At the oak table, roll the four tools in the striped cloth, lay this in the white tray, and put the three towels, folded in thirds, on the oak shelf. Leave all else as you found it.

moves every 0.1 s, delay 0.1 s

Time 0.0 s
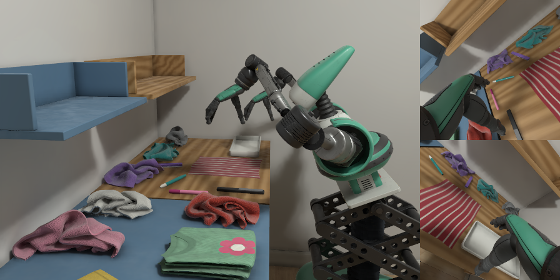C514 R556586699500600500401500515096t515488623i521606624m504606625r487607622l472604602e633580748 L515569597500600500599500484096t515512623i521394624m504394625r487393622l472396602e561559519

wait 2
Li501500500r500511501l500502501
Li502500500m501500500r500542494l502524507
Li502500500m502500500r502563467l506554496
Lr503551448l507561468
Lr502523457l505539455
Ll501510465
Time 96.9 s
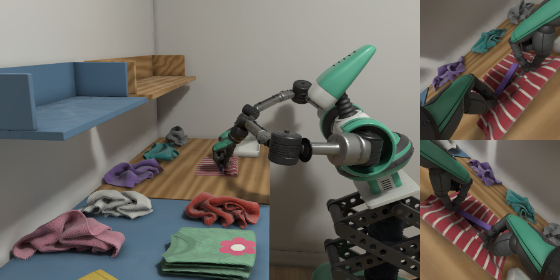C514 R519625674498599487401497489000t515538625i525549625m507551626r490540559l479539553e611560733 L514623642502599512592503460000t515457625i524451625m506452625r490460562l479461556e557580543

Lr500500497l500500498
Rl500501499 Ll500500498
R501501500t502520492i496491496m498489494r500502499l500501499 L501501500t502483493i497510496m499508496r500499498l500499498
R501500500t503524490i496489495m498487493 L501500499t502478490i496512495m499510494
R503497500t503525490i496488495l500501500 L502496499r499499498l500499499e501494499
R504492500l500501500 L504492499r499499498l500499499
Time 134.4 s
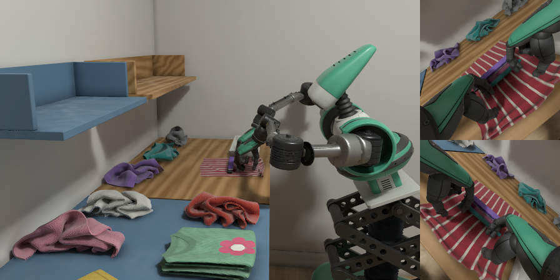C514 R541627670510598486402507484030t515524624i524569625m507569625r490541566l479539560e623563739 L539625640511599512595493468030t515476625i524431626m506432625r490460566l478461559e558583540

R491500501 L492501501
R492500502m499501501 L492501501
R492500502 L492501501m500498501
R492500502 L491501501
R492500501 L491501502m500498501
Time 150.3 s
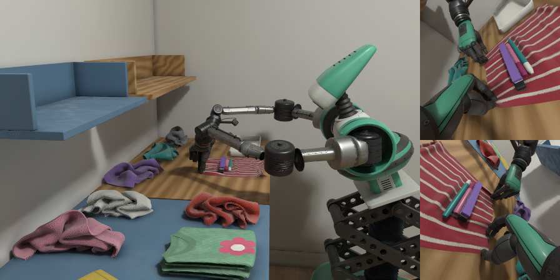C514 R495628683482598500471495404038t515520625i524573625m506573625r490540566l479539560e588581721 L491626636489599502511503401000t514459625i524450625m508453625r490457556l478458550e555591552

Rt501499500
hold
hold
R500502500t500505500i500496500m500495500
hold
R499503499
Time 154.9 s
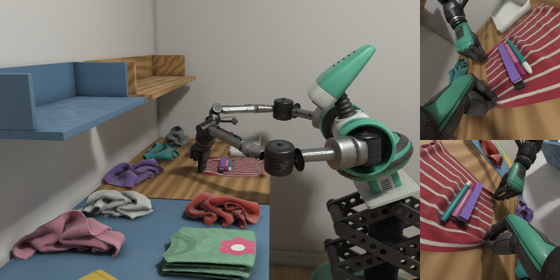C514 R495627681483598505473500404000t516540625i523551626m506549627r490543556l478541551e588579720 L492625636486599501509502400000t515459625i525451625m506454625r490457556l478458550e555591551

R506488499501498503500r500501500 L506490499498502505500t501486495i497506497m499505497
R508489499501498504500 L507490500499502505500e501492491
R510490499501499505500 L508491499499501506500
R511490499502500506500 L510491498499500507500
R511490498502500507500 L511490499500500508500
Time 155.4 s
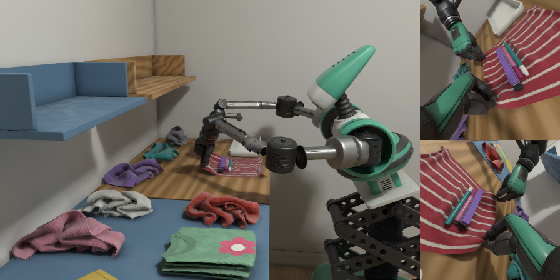C514 R498621680477597505476500403000t517539625i524551626m507549627r490543556l478541551e593576725 L495620636477597499506500400000t515458625i525450625m505453625r490457556l478458550e555587547

R512492498502500508500 L512492499500500508500
R512494498502500507500 L511493499499500507500
R513495498502500507500 L512494499499501507500
R513495498501500506500 L513495498500501507500
R514496498501500506500 L513496498500500506500
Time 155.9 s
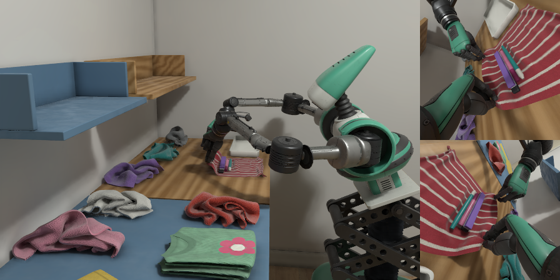C514 R504617679463593509476500403000t517539625i524551626m507549627r490543556l478541551e601574732 L500615635462593497506499400000t515458625i525450625m505453625r490457556l478458550e557585540

R514497498502500506500 L513497498499500505500
R513498498502500505500 L513498498499500505500
R512498498501499505500 L513498499500500505500
R510498498500500504500 L510498499500500504500
R507499499500500503500 L506498499500500503500
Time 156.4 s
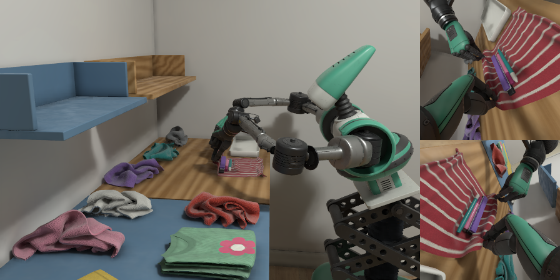C514 R510615679455588512476500403000t517539625i524551626m507549627r490543556l478541551e609574737 L506614634453588497506499400000t515458625i525450625m505453625r490457556l478458550e560585534

L503499499
R501500500
hold
hold
R502500500501500500500 L501500500500500501500
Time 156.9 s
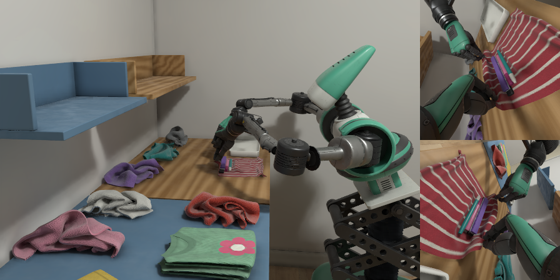C514 R512615678451587511476500403000t517539625i524551626m507549627r490543556l478541551e611574738 L508613633450587497506500400000t515458625i525450625m505453625r490457556l478458550e560585533

R503500500501500501500 L503500500e501497498
R505502500501499503500 L505502499500501502500e502497496
R508503500501499504500 L507503498500501504500
R510504499501499504500 L509504498499501505500
R510504499501499504500 L510504497499501505500
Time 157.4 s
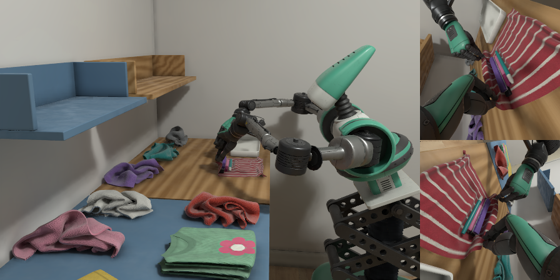C514 R515616678448584512477500403000t517539625i524551626m507549627r490543556l478541551e614575739 L511614633447584497505500400000t515458625i525450625m505453625r490457556l478458550e561584531

R510505499501499505500 L510504497500501505500
R511505500501499505500 L510505498500502505500
R511505499501499504500 L510505498500501504500
R510505499501499504500 L510506498500501504500
R509506499501499504500 L509506498500501504500
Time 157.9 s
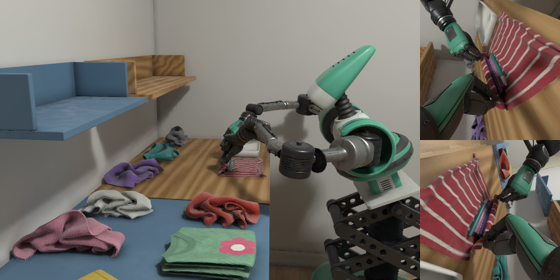C514 R520618678441580513479500402000t517539625i524551626m507549627r490543556l478541551e620577742 L515616632439579498503500400000t515458625i525450625m505453625r490457556l478458550e563586528

R509507499501499503500 L508507499499501503500
R508508499500500503500 L508507499499500503500
R508508499500500503500 L508507499500500503500
R508507499501500502500 L508507499500500503500
R507506499501500502500 L506506499
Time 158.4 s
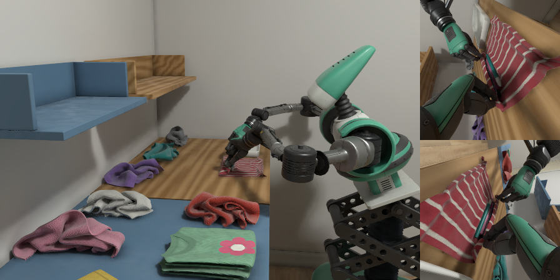C514 R524622677436576513480500402000t517539625i524551626m507549627r490543556l478541551e625579744 L519620631435576499502500400000t515458625i525450625m505453625r490457556l478458550e564588525

R505504499 L504504499500500501500
R503503500500500501500 L503503499500500501500
hold
R500500500
hold
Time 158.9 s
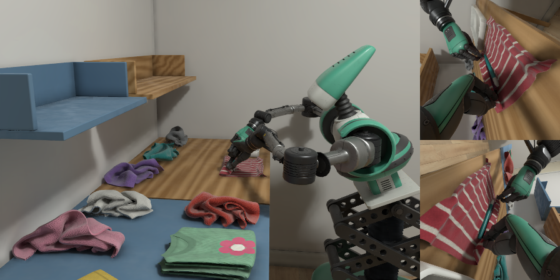C514 R526623677434574513480500402000t517539625i524551626m507549627r490543556l478541551e627580744 L521622631433574498502500400000t515458625i525450625m505453625r490457556l478458550e565589524

hold
R501499501m499492495 L501500499i497507498m500506497
R503499502t499508497i499499499m499499497r500499502l500499501 L502499498t501494497i498502499m500499498r500501502l500501501
R503500502t499495499i501512501m500511499r500499503l500499503 L502499496t501508500i499490501m501486501r500501504l501501503
R503500503t498485499i500511499m499519499r500498508l501498507 L502499496t500516500i500483501m500482501r500503507l501503506
R503499503t498482499i500516499m500519499r500499505 L502500496t500518500i499482499m500484500r500502508l501502507
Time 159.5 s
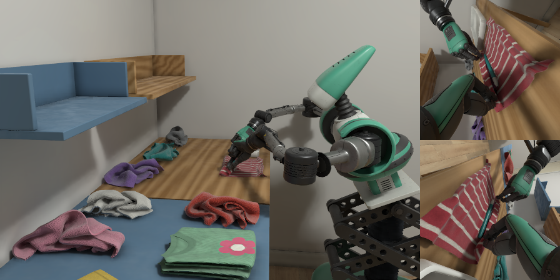C514 R526623677434574514480500402000t517541624i524554626m506552626r490542558l478541552e628580744 L521622630433574498502500400000t515459624i524448626m506449625r490458558l478459552e565589524

R504498503t499488500i499510499m500511500 L502499496t500512500m500489500
R503498502i500506500r500500502l500500502 L502498497i499495499r500500502
R503498502l500500502 L502497498t500501500i500499500m500497500r500500501l500500501
Rr500500502 L501498498l500500501
Rt500501500r500499501
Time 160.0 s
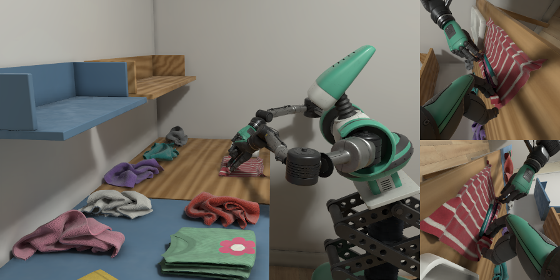C514 R528623679435574514480500402031t515524624i524569625m507570625r490541564l479539559e630581745 L522621628433574498502500400030t515476624i523430625m506431626r490460565l479461559e567589522

Rr500499501
Rr500499501
hold
R500499500 L501499500
R501497500500501499500 L502497500500499499500
R502494499499502498500 L502495500500498498500
R505489499499505496500 L504490500501497496500
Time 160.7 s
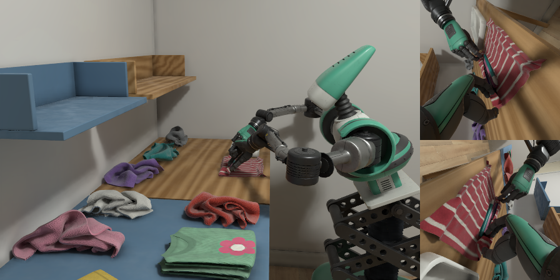C514 R528623679435574514480500402030t515525624i524569625m507570625r490540566l479539560e630581745 L523621628433574498502500400030t515476624i524431626m506431625r490460566l479461559e567589522

R506485499498507494500 L506485499501495493500e498489503
R507483499497509493500 L507483499501493492500e497487505
R506485499497511492500 L506485500502491492500
R505489500496512492500 L505489500503489492500
R503493500495514493500 L503493500503488492500
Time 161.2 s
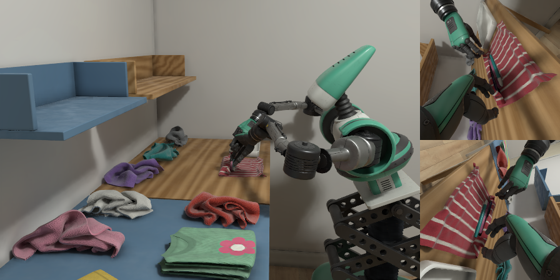C514 R531616679444581518468499405030t515525624i524569625m507570625r490540566l479539560e630578745 L525615628442581494511500401030t515476624i524431626m506431625r490460566l479461559e565584524

R503495500494515494500 L503496501503487492500
R503496500494515494500 L502496502504486492500
R503497501494514494500 L502496501504486493500
R502497501494514494500 L502496501504486493500
R502496501494515494500 L502497501504486493500
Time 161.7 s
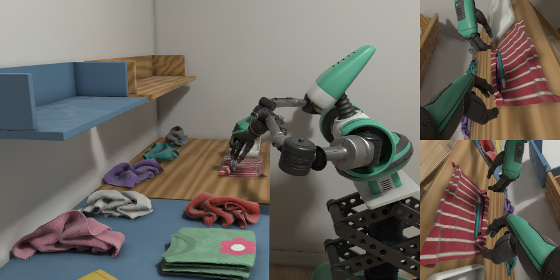C514 R533614679461590522443495418030t515525624i524569625m507570625r490540566l479539560e628576744 L528612628458590487536504407030t515476624i524431626m506431625r490460566l479461559e563583528

R502496501494515494500 L502497501504487493500
R503497501494515494500 L502497501504487493500
R503497501495515494500e494498498 L502496501504486493500e497494507
R503497501495515493500 L502497501504486493500
R502497501494515493500 L501497500504486493500
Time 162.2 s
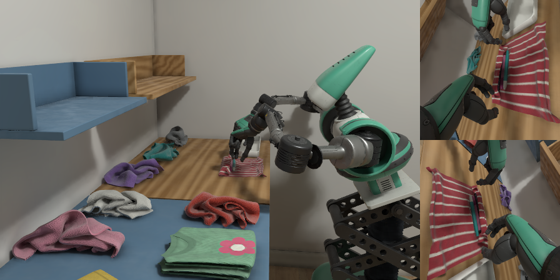C514 R535612680478595520422495437030t515525624i524569625m507570625r490540566l479539560e626573743 L529611628474595486559504419030t515476624i524431626m506431625r490460566l479461559e561582532

R502497501494514494500 L502497500504487492500
R502497501494514494500 L502497501504487492500
R503497502494515494500 L502497501504486493500
R503497502494515494500 L502497500504486493500
R503497502495515494500 L502497500504486493500
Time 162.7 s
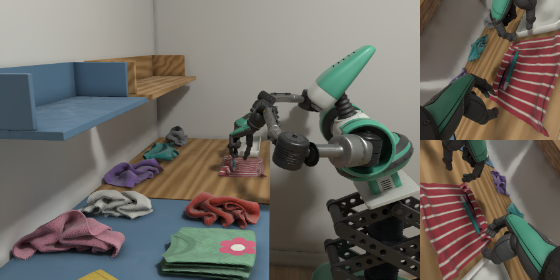C514 R537611680494599513408499461030t515525624i524569625m507570625r490540566l479539560e624571742 L531610629491599488577500437030t515476624i524431626m506431625r490460566l479461559e560581535

R503497501495514494500 L501498500504487493500
R502497501495513494500 L501498500503488493500
R502498502495512495500 L502498500503489494500
R502498501496509496500e497501499 L502498500502492496500e500496502
R502499501498505498500 L501498500501495497500
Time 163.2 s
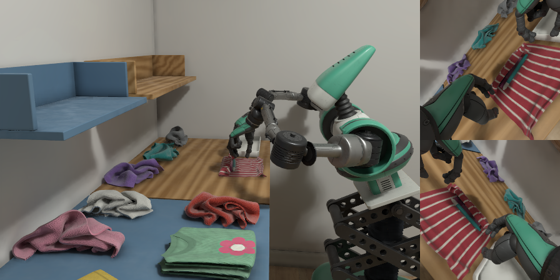C514 R538610681506600503401507484030t515525624i524569625m507570625r490540566l479539560e622569741 L532609629505600495590493456030t515476624i524431626m506431625r490460566l479461559e559581537

R501499500499502499500
hold
hold
R496501499500501501500 L497501499501499501500
R492502498500502501500 L492503499502497501500
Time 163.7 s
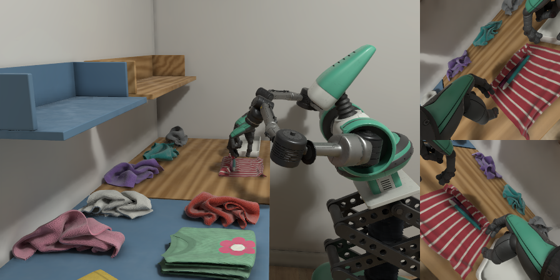C514 R539610681509600501401509489030t515525624i524569625m507570625r490540566l479539560e622570741 L532608629508600496591491460030t515476624i524431626m506431625r490460566l479461559e559580538

R484505496499503502500 L484507499502494502500
R478507495498505504500 L478509499503492503500
R475508495497506504500 L476510499504491503500
R476507495497506504500 L475510498504491504500
R480508496498505504500 L480511498503493503500
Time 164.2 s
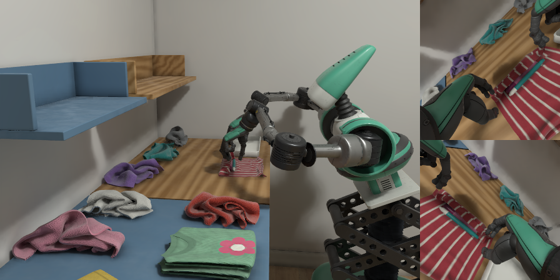C514 R530613679504600498400504496030t515525624i524569625m507570625r490540566l479539560e616568738 L523612629505600502595496470030t515476624i524431626m506431625r490460566l479461559e558582538

R485509497499504503500 L485512499502494502500
R491509498499502502500 L492512500
R497510499 L498513500
R500510500e499507502 L500513500500500501500e501502497
R501509500 L501512500
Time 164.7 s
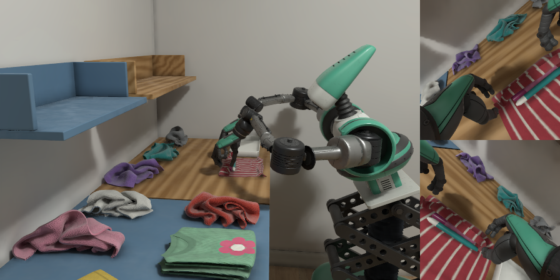C514 R523618677500600495400500501030t515525624i524569625m507570625r490540566l479539560e612569736 L516618629502600505598499478030t515476624i524431626m506431625r490460566l479461559e558586538

R501507500 L501509500
R500504500 L501506500
R500502500
L500500500
L500500500
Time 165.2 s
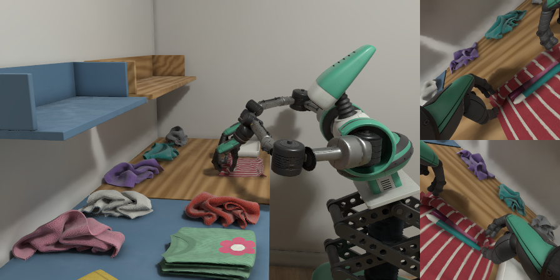C514 R523621677500600495400500501030t515525624i524569625m507570625r490540566l479539560e612570737 L516623629501600505598500478030t515476624i524431626m506431625r490460566l479461559e558587537

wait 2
Rt500502500i500497500m500497500 Lt500497500i500503500m500503500
Rt500505500i500495500m500495500 Lt500495500i500506500m500505500
Ri500495500m500495500 Lm500505500
Rt500504500i500495500m500494500 Lt500496500i500506500m500505500
Rt500504500i500495500m500494500 Lt500496500i500506500m500505500
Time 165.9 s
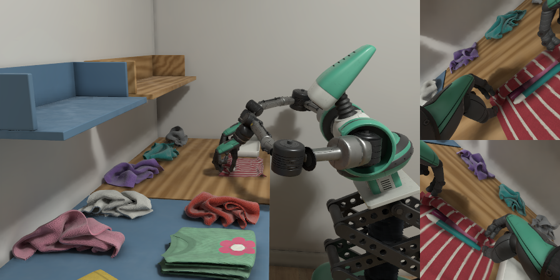C514 R523621677500600495400500501024t515528624i524566625m507566626r490540566l479539560e612570737 L516623629501600505598500478023t515473624i524435626m506434625r490460566l479461559e558587537

Rt500504500i500495500m500494500 Lt500496500i500506500m500505500
Rt500504500i500495500m500494500 Lt500496500i500506500m500505500
Rt500504500i500495500m500494500 Lt500496500i500506500m500505500
Rt500504500i500494500m500494500 Lt500496500i500506500m500505500
Rt500504500i500494500m500494500 Lt500496500i500507499m500505500
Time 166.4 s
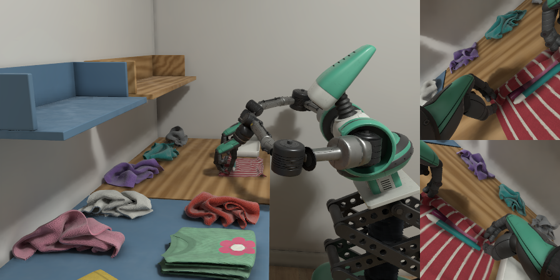C514 R523621677500600495400500501008t515534624i524557626m507556626r490540566l479539560e612570737 L516623629501600505598500478008t515466624i524444626m506443626r490460566l479461559e558587537

Rt500504500i500494500m500494500 Lt500496500i500504499m500505500
Rt500504500i500494499m500494499 Lt500495500i500503499m500505500
Rt500505500i499494498 Lt500495500i500503499m500505500
Rt500505500 Lt500495500m500505500
Rt500507499 Lt500494499
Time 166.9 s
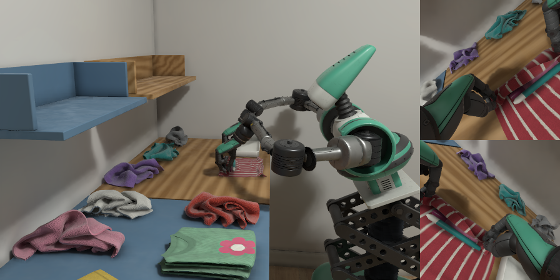C514 R523621677500600495400500501000t515538625i524549625m507549626r490540566l479539560e612570737 L516623629501600505598500478000t515461625i524450625m506450626r490460566l479461559e558587537

Rt500507499i500499500 Lt500492499m500503499
Rt500507499 Lt500494499i499500500
Rt501510497i498498499m499495498r500500499l500500499 Lt501488496i498504499m499506496r500500499l500499499
Rt501518493i497493497m498491495r500500497l501500497 Lt502480492i496509497m499510494r500500497l501500498
Rt502525489i496489495m498488493 Lt503476489i496512495m499512493l501500497
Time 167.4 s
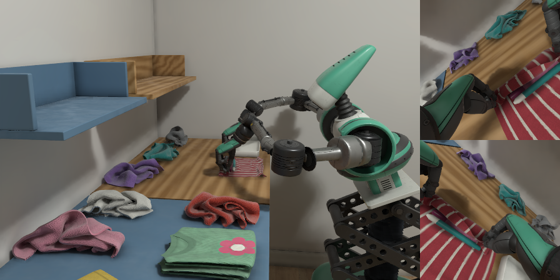C514 R523621677500600495400500501000t515541626i524549625m507549626r490540566l479539560e612570737 L516623629501600505598500478000t515459625i525449626m506452626r490460566l479461559e558587537

Rr500500497 Lr500500497l501499497
Rr500500497l501500497 Lr500500497l501500497
Lr500500497l500500498
Rr500500497 Lr500500497l500500498
Rr500500497l500500498 Lr500499497l500500498
